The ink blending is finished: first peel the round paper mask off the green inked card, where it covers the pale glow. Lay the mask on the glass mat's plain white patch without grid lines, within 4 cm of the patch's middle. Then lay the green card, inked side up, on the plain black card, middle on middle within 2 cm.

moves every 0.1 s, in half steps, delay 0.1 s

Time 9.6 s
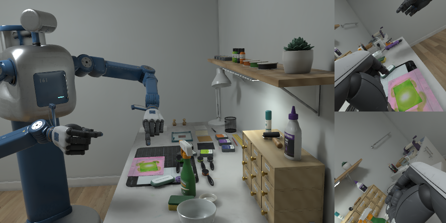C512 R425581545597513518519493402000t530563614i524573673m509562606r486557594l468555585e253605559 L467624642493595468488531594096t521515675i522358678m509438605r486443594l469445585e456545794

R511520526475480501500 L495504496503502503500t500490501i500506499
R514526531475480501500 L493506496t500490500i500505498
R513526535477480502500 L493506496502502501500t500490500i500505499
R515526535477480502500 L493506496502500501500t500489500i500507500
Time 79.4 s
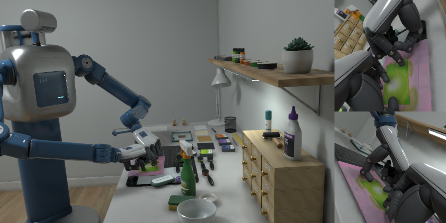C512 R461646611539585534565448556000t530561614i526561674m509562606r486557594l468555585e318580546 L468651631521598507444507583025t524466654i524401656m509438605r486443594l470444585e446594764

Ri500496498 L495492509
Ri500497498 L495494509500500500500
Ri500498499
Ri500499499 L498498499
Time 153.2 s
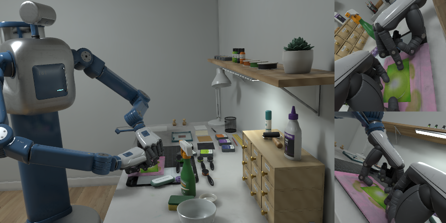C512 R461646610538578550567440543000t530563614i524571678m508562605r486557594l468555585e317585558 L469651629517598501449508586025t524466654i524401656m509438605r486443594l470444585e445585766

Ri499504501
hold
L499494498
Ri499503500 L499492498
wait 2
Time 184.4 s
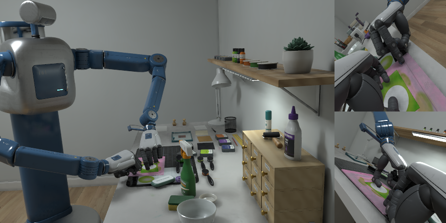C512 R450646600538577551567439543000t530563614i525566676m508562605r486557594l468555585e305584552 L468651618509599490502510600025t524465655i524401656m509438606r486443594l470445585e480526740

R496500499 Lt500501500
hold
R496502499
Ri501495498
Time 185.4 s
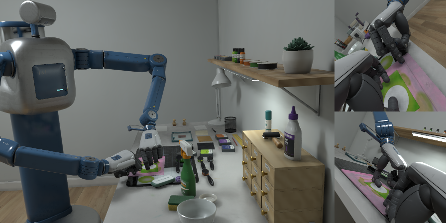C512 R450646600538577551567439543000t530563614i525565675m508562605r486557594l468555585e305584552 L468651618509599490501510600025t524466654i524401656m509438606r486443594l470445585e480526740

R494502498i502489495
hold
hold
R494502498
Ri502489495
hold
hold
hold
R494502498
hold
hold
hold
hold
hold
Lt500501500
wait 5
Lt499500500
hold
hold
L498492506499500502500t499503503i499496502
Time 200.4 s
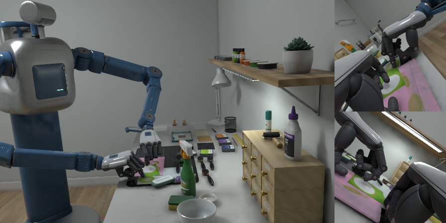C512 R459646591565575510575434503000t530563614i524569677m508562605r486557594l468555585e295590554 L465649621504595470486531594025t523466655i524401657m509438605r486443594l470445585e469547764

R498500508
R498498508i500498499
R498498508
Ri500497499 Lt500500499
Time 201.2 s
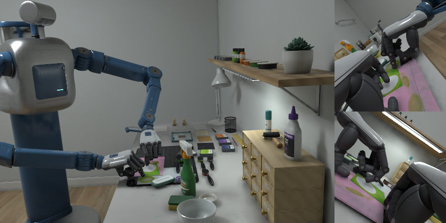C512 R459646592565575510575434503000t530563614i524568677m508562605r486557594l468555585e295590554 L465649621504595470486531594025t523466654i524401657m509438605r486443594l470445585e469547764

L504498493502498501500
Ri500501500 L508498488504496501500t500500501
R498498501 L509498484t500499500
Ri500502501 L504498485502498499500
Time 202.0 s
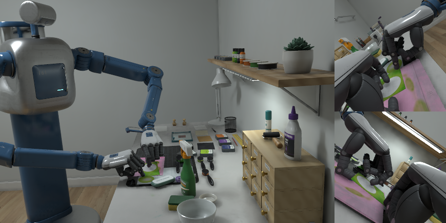C512 R459646592565575510575434503000t530563614i525568677m508562605r486557594l468555585e295590554 L468649617505596473484528595025t524466654i524401657m509438605r486443594l470445585e471546759

L499492487488500499500
Ri499502501 L498488491482500497500
L499484496479500494500e469548529
L500488500483500495500e472540525
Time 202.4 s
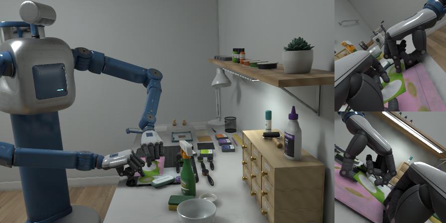C512 R460646592565575510575434503000t530563614i525567677m508562605r486557594l468555585e295590554 L468648614505594466485535592025t524466655i524401657m509438605r486443594l470445585e468551761

L500492500e484524512
Ri500499500 Le494512500
L499498498498498499500
hold
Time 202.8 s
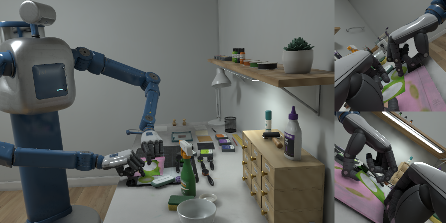C512 R459646593565575510575434503000t530563614i524569677m508562605r486557594l468555585e295590554 L468646614507591459486542590025t524466655i524401657m509438605r486443594l470445585e465556765

hold
L498496501
hold
R498496499
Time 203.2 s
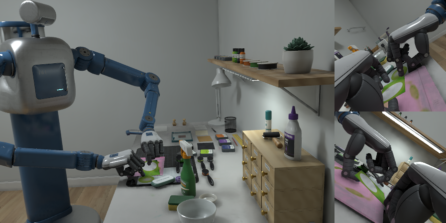C512 R460646593565575510575434503000t530563614i524568677m508562605r486557594l468555585e295590554 L468647614507591458485542589025t524466655i524401657m509438605r486443594l470445585e464557766

R498492501 L498494499496502499500
R496484501 L498490499492502500500
R492478500 L498490501488500499500e477534516
R488472497i500501500 L496490501484500498500e465548521
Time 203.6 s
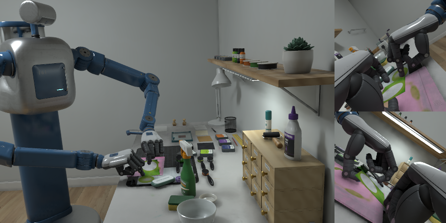C512 R459645593565575510575434503000t530563614i525567677m508562605r486557594l468555585e295589553 L468646613507590456486545588025t524466655i524401657m509438605r486443594l470445585e463558767

R484472498 L496490499482500497500
R474468497 L498488499482500497500
R464468494 L499490502482498497500
R461466491 L498490501482498497500
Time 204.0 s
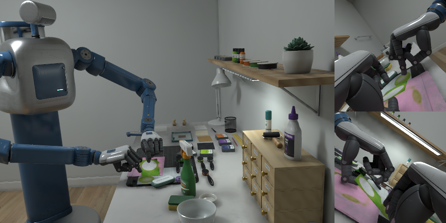C512 R456640592565575510575434503000t530562614i525565676m508562605r486557594l468555585e293584548 L468643612508584446487554583025t524466655i524401657m509438605r486443594l470445585e454569773

R457468492 L499492504482498497500
R444466491e458470472 L500490506478498496500
R430466489e444468470 L502490507476498495500
R416468487e428470474 L500490508474498495500
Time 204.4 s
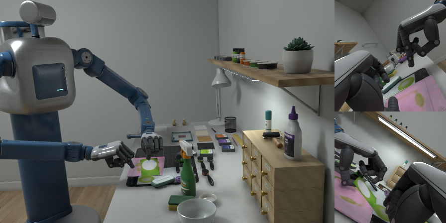C512 R447633590565575509575434503000t530562614i525565676m508562605r486557594l468555585e285578542 L468641612510576436488565575025t524466655i524401657m509438605r486443594l470445585e438585777

R404470486e415470478 L501486504472498494500
R402472485e409472485 L501490504474498495500
R409478485502500501500e413476490
R432486489e437486497
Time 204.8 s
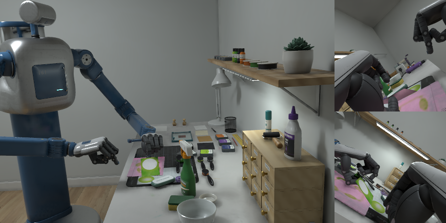C512 R429627587565575509575434503000t530562614i525565676m508562605r486557594l468555585e268571537 L468638612512563423490578562025t524466655i524401657m509438605r486443594l470445585e414603775

R468494495e469494500
R494500500i499502501e496500501 L500498500
Re504502501 L499498502
Ri500503501
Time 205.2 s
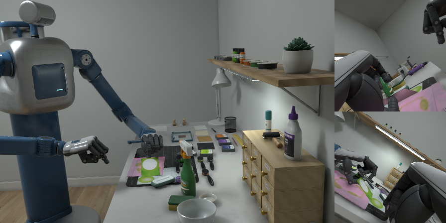C512 R420625586565575510575434502000t530562614i525565676m508562605r486557594l468555585e259569537 L468638612512562422490579561025t524466655i524401657m509438605r486443594l470445585e411605774

hold
hold
Lt500496500i500503500
R498498501 Lt500494500i500505500
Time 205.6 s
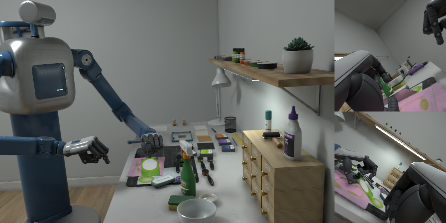C512 R420625586565575510575434502000t530563614i525568677m508562605r486557594l468555585e259569537 L468638612512562422490579561025t524466655i524401657m509438605r486443594l470445585e411605774

Li500505500
Li501505500
Li501505500
Lt501499500i501505500
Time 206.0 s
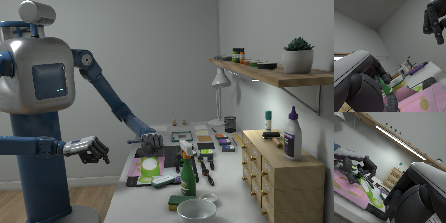C512 R420625586565575510575434502000t530563614i525568677m508562605r486557594l468555585e259569537 L468638612512562422490579561017t524460655i524407657m509438605r486443594l470445585e411605774

Lt500498500i500505500
Lt500497500i500505500
Lt500496500i500505500
Lt500496500i500506500
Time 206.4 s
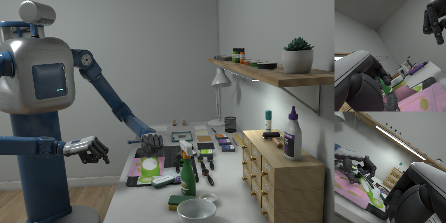C512 R420625586565575510575434502000t530563614i525568677m508562605r486557594l468555585e259569537 L468638612512562422490579561012t524458655i525412657m509438605r486443594l470445585e411605774

Lt500496500i501506500
Lt500496500i501506500
Lt500496500i501506500
Lt500496500i500506500
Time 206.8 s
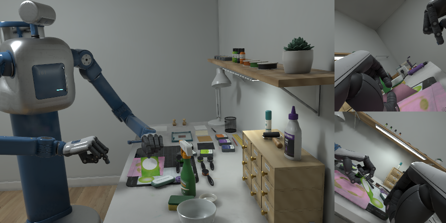C512 R420625586565575510575434502000t530563614i525568677m508562605r486557594l468555585e259569537 L468638612512562422490579561004t524453655i526419657m509438605r486443594l470445585e411605774

Lt500496500i500506500
Lt500496500i500504499
Lt500495500
Lt500495500
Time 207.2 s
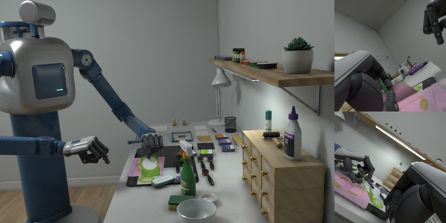C512 R420625586565575510575434502000t530563614i525568677m508562605r486557594l468555585e259569537 L468638612512562422490579561000t524449655i526425658m509438605r486443594l470445585e411605774

Lt500495500
Lt500500499
Lt501499498i501504498m500500499r500499498l501500498
Lt501497497i501506497m500500495r500500496l501500496
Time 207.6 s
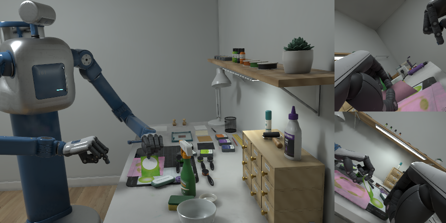C512 R420625586565575510575434502000t530563614i525568677m508562605r486557594l468555585e259569537 L468638612512562422490579561000t524444655i526425657m509438605r486443594l470445585e411605774

Lt501495498i501506497r500500496
L498488499m500500495r500500496l501499496
L498468501t501494498m500500496r500500496l501499496
L503444505m500500496r500499496
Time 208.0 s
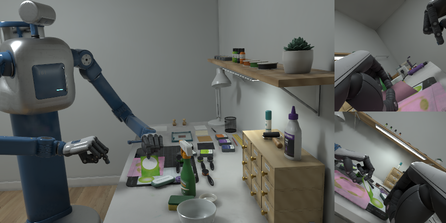C512 R420625586565575510575434502000t530563614i525568677m508562605r486557594l468555585e259569537 L468637612512561422490579561000t525445654i527427656m509438600r486443590l470444581e412605774

L509422513i501505498m500500496r500499496l501499497
L518412524t500495498m500500496r500499496l500499497
L529414537502502499500i501505497m500500496r500499496l500499497
L542426549m500500496r500499496l500499497
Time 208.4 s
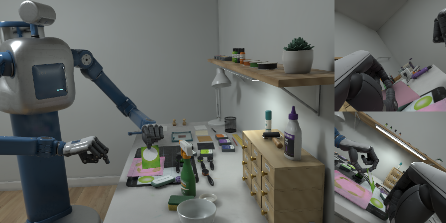C512 R420625586565575510575434502000t530563614i525568677m508562605r486557594l468555585e259569537 L471623615513562422490579561000t524444654i527427657m509438595r486443585l470443577e421596781

L554440559504504499500t501495498m500499496l500499497
L560456567506504502500r499498498
L566464570506504502500
L565474572506504500500m500499499r499498498l500499499
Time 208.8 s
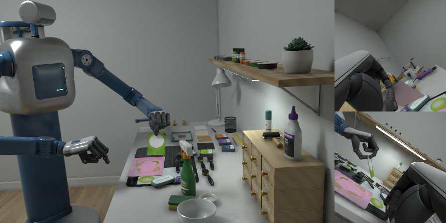C512 R420625586565575510575434502000t530563614i525568677m508562605r486557594l468555585e259569537 L482611626512564424491577564000t524444654i527427656m509437590r486441581l469441573e431580791

L569480573506504500500
L569486573506502500500
L571492574506502500500e512464518
L569496573506502500500e513468514
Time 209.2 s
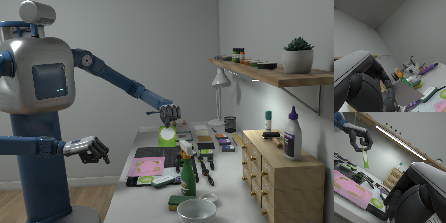C512 R420625586565575510575434502000t530563614i525568677m508562605r486557594l468555585e259569537 L496606642509567427492574567000t524444654i527427656m509436589r485440579l469440572e435568798

L570498576506504500500e516468509
L570500576508504500500e517468507
L570502576508502500500e518470501
L569506573508502500500
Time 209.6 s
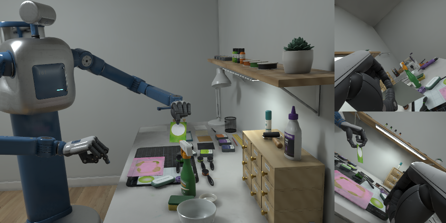C512 R420625586565575510575434503000t530563614i525568677m508562605r486557594l468555585e259569537 L511606657508570429494571570000t524444654i527427656m509436589r485440579l469440572e437562801

L568508575508502500500
L568510575508502500500
L568514575508502500500
L569518573508502500500
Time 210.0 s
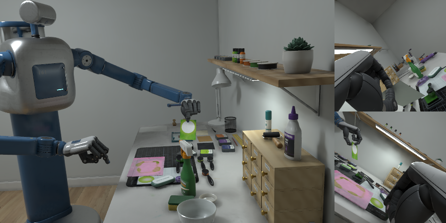C512 R420625586565575510575434503000t530563614i525568677m508562605r486557594l468555585e259569537 L525608672506574433495567574000t524444654i527427656m510436589r485440579l469440572e441556801

L567522573508504500500
L566524570508504500500e527512462
L560528567508502500500
L552536558508502500500
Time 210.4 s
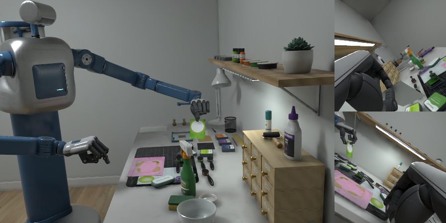C512 R420625586565575510575434502000t530563614i525568677m508562605r486557594l468555585e259569537 L540612688505577436497564577000t524444654i527427656m509436589r485440579l469440572e446556796

L543538547508502500500
L532542534508502500500
L521542522508502500500
L511540513508502500500
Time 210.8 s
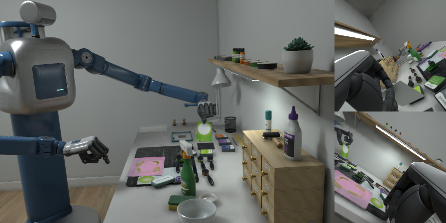C512 R420625586565575510575434503000t530563614i525568677m508562605r486557594l468555585e259569537 L550619698503579439498561579000t524444654i527427656m510436589r485440579l469440572e451559788

L504532507
L499522502
L496510501502500499500
hold
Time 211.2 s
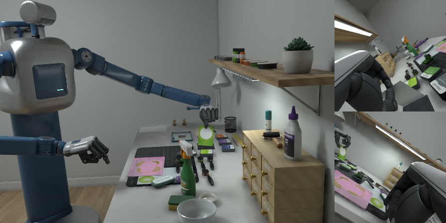C512 R420625586565575510575434502000t530563614i525568677m508562605r486557594l468555585e259569537 L552627700502581442498558581000t524444654i527427656m510436589r485440579l469440572e453562782

hold
hold
R498498499
hold
L494498498494496498500
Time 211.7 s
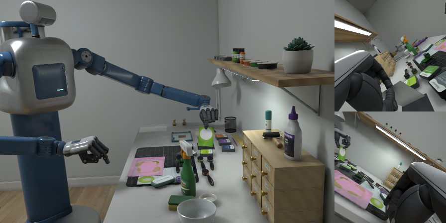C512 R420625586565575510575434502000t530563614i525568677m508562605r486557594l468555585e259569537 L552627700503582442498558582000t524444654i527427656m510436589r485440579l469440572e453562783

L492500500490492497500
L487508501487488496500
L488510499483484493500
L488516499483484493500
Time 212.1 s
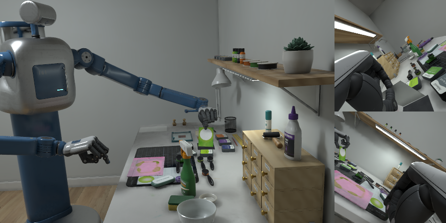C512 R420625586565575510575434503000t530563614i525568677m508562605r486557594l468555585e259569537 L551628700507578438496562578000t524444654i527427656m510436589r485440579l469440572e450564785

L488516499485488496500t502495498r500499500
L492514498490492497500
L494512498
L498506499
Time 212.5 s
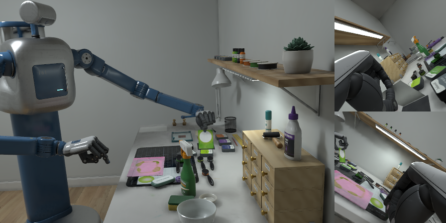C512 R420625586565575510575434502000t530563614i525568677m508562605r486557594l468555585e259569537 L550632699515571432491570571000t524444654i527427656m510436589r486439580l469440572e443571787

L498502501
L496500499
hold
hold
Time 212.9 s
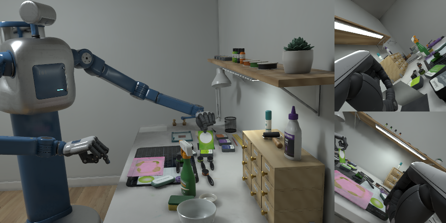C512 R420625586565575510575434503000t530563614i525568677m508562605r486557594l468555585e259569537 L550633699515571431491570571000t524444654i527427656m510436589r486439580l469440572e443572787

L498496501
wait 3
L497498497504506501500t501497499i500503498
L499498498506510500500t500499500i500501500
L500494500506508502500t500501500i500499500
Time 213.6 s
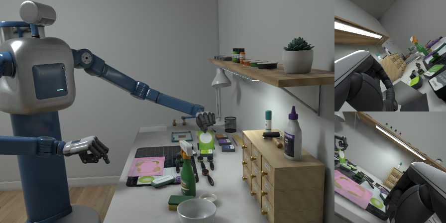C512 R420625586565575510575434502000t530563614i525568677m508562605r486557594l468555585e259569537 L550633699513572432493569572000t524444654i527427656m510436589r486439580l469440572e444571786

L498494506503504503500
L496494507t500501500i500499500
L497494510503500503500t501501500i500499500
L497498510505500504500t500505500i499495500
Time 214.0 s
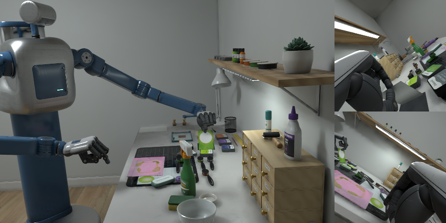C512 R420625586565575510575434503000t530563614i525568677m508562605r486557594l468555585e259569537 L550633700510574433494567574000t524446655i527426657m509436589r486439580l469440572e446570784

L499502510508500502500t500510500i498488500m500503505r500501502l501502505
L498510508512500503500t500511500i498487499m500504507r500503509l500502504
L500516508517500505500t500512502i498488500m499501510r500502506l501503508
L498522506524500505500t500510500i499490500m499500509r500501504l501501504
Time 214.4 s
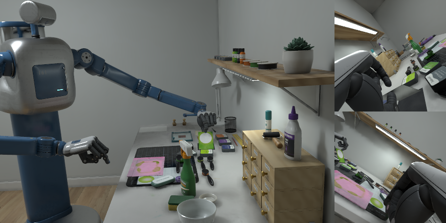C512 R420625586565575510575434502000t530563614i525568677m508562605r486557594l468555585e259569537 L550635702508578439492562578008t524456655i525413656m510440595r486442585l469442576e447567785

L498528506528500506500t499511500i499490500m499499508r500502505
L497532503530500504500i499492500m500500503l500500502
L499532504532500503500t500503500m500499503r500502504l500500502
L499530504531498502500t500499500r500500503l500500502
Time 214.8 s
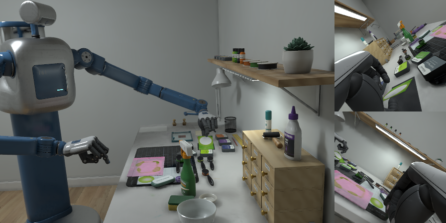C512 R420625586565575510575434502000t530563614i525568677m508562605r486557594l468555585e259569537 L550643704505589455490545589026t523468655i524402656m509439603r486444591l469444580e450563785

L498524501527498501500l501500502
L497516503519500499500m500500501r500499502l501500502
L497508503513500499500
L498502508506500500500l500501502
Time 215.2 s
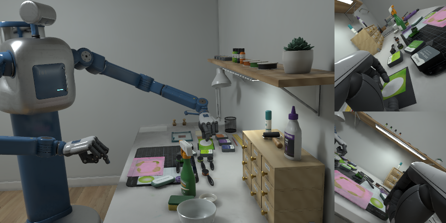C512 R420625586565575510575434503000t530563614i525568677m508562605r486557594l468555585e259569537 L551648706504596471489529595026t523466655i523401656m509438605r486443593l470444583e453558785

L497500510
L498498514
L498496516
L499490518l501500500
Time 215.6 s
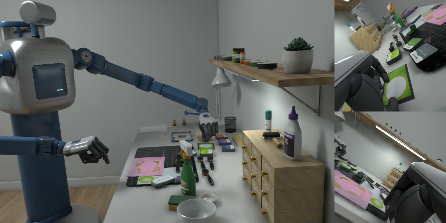C512 R420625586565575510575434503000t530563614i525568677m508562605r486557594l468555585e259569537 L551649708503596473489528595026t523466655i523401656m509438605r486443594l469445584e454557785

L498484520
L498468520498500499500
L496450522496500501500
L496426522492500500500
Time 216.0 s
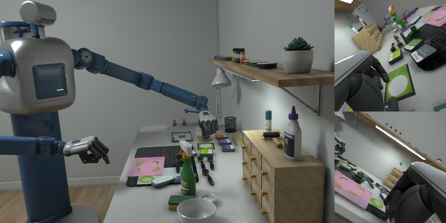C512 R420625586565575510575434503000t530563614i525568677m508562605r486557594l468555585e259569537 L551645712504596472489529595026t523466655i523401656m509438605r486443594l470444584e453555788

L498408522488500499500
L497402518486500498500
L496406515485500500500e493468525
L495424509488502499500
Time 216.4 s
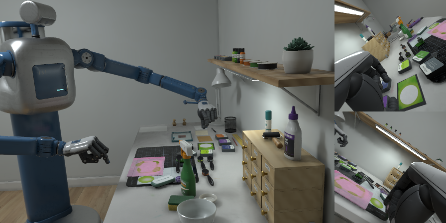C512 R420625586565575510575434503000t530563614i525568677m508562605r486557594l468555585e259570537 L551627716505593464489536593026t523466655i523401656m509438605r486443594l470444584e452545796

L496446507492502500500
L497472503
L498488501
hold
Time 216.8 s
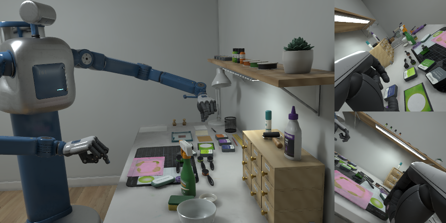C512 R420625586565575510575434502000t530563614i525568677m508562605r486557594l468555585e259569537 L551618716505591460490540591026t523466655i523401656m509438605r486443594l470444584e451539800

hold
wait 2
L494496500
hold
L494494500
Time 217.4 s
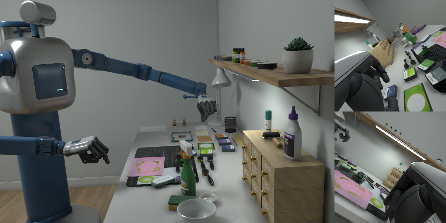C512 R420625586565575510575434503000t530563614i525568677m508562605r486557594l468555585e259569537 L551618716505591460490541591026t523466655i523401656m509438605r486443594l470444584e451540799

hold
hold
hold
hold
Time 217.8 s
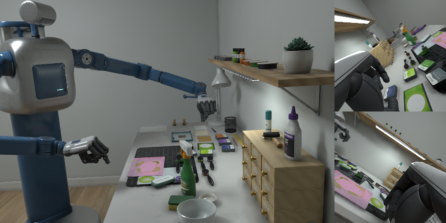C512 R420625586565575510575434503000t530563614i525568677m508562605r486557594l468555585e259569537 L551618716505591460490541591026t523466655i523401656m509438605r486443594l470444584e450539800

hold
hold
hold
hold
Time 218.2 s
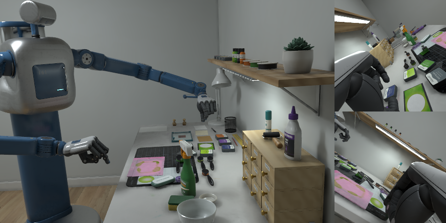C512 R420625586565575510575434502000t530563614i525568677m508562605r486557594l468555585e259569537 L551618716505591460490541591026t523466655i523401656m509438605r486443594l470444584e450539800

hold
